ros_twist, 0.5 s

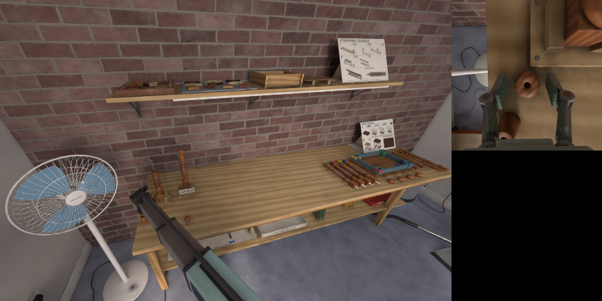R 865 416 23, 45 2 -89, 4 -100 0, 57. Base. Camera 42 147 872, 83 -22 -51, -26 -97 0

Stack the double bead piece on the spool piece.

twist: {linear: {x: 0.001, y: 0.000, z: 0.000}, angular: {x: 0.00, y: 0.00, z: 0.00}}
gripper: {position: 0.000}
cmd_vel: {linear: {x: 0.000, y: 0.000}, angular: {z: 0.000}}
